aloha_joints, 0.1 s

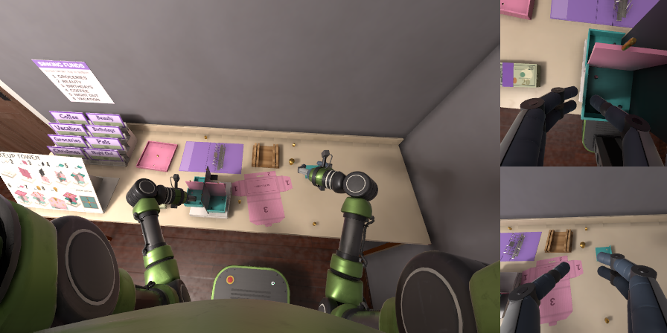R joints 12 -12 121 51 -82 61, 521 -198 302, 70 6 -71, 9 -100 1, 39, tips 0 -29 146, 12 28 147, -12 28 147. L joints 30 -12 104 43 -98 59, 416 303 149, 30 0 -95, 2 -100 0, 18, tips 0 18 145, 12 -17 147, -12 -17 147. Torso joints 797. Base. Camera 99 5 1006, 50 4 -87, 7 -100 0
[0.518, -0.202, 1.817, 0.752, -1.706, 1.028, 0.14, 0.000, 0.018, 0.145, 0.012, -0.017, 0.147, -0.012, -0.017, 0.147, 0.207, -0.209, 2.114, 0.887, -1.435, 1.073, 0.31, 0.000, -0.029, 0.146, 0.012, 0.028, 0.147, -0.012, 0.028, 0.147, 0.797, 0.000, 0.000, 0.000]

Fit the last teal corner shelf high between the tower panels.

[0.518, -0.202, 1.816, 0.752, -1.706, 1.028, 0.17, 0.000, 0.019, 0.145, 0.012, -0.019, 0.147, -0.012, -0.019, 0.147, 0.207, -0.209, 2.114, 0.887, -1.435, 1.073, 0.31, 0.000, -0.029, 0.146, 0.012, 0.028, 0.147, -0.012, 0.028, 0.147, 0.797, 0.000, 0.000, 0.000]
